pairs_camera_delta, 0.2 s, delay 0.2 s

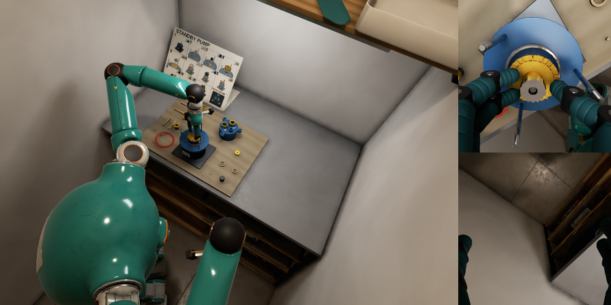R -28 298 752, -11 57 82, -16 -82 55, 126, tips 0 -75 146, 12 74 147, -12 74 147. L -152 -87 1249, -10 57 81, 34 79 -51, 30, tips 0 24 145, 12 -23 147, -12 -23 147. Base. Camera 1145, 11 -57 -82

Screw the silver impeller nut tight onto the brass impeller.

R: position x=+0 y=+0 z=+0 | L: position x=+2 y=-1 z=+0 rotation rx=+5.4 ry=-29.7 rz=-42.7 grip=+1 thumb thumb_x=+0 thumb_y=+0 thumb_z=+0 index index_x=+0 index_y=+0 index_z=+0 middle middle_x=+0 middle_y=+0 middle_z=+0 | base forward=+0 left=+0 turn_left=+0.0
